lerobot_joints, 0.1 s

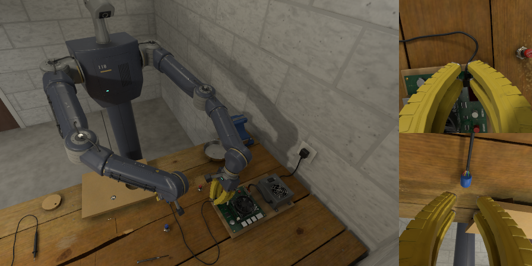R joints 80 10 -96 49 -110 119 9, 638 -65 46, -48 9 -87, -19 -98 0, 30. L joints 81 8 -94 29 -95 87 -111, 805 88 56, 0 -35 -94, -98 20 -8, 8. Camera 1117 -295 871, -57 48 -67, 62 79 4
{"right_j1.pos": 80.0, "right_j2.pos": 9.5, "right_j3.pos": -96.1, "right_j4.pos": 49.0, "right_j5.pos": -110.2, "right_j6.pos": 119.2, "right_j7.pos": 9.5, "right_grip.pos": 27, "left_j1.pos": 81.3, "left_j2.pos": 7.6, "left_j3.pos": -94.1, "left_j4.pos": 29.1, "left_j5.pos": -95.2, "left_j6.pos": 86.6, "left_j7.pos": -110.6, "left_grip.pos": 7}

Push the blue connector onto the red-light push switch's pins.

{"right_j1.pos": 79.1, "right_j2.pos": 8.2, "right_j3.pos": -96.5, "right_j4.pos": 46.0, "right_j5.pos": -110.1, "right_j6.pos": 119.1, "right_j7.pos": 8.5, "right_grip.pos": 26, "left_j1.pos": 81.3, "left_j2.pos": 7.4, "left_j3.pos": -94.2, "left_j4.pos": 28.6, "left_j5.pos": -95.2, "left_j6.pos": 86.9, "left_j7.pos": -111.6, "left_grip.pos": 0}
